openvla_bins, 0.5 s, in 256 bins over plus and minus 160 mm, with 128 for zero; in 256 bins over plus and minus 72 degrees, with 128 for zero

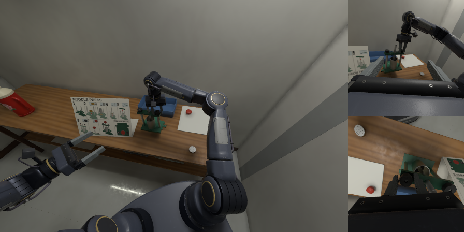R -105 -23 730, -1 67 74, -99 10 -10, 38. L -320 103 468, 66 -51 56, 75 40 -52, 110. Base. Camera 788, 0 -67 -74

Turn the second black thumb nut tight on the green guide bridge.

128 128 128 128 128 128 40 128 128 128 128 128 128 255 128 128 128
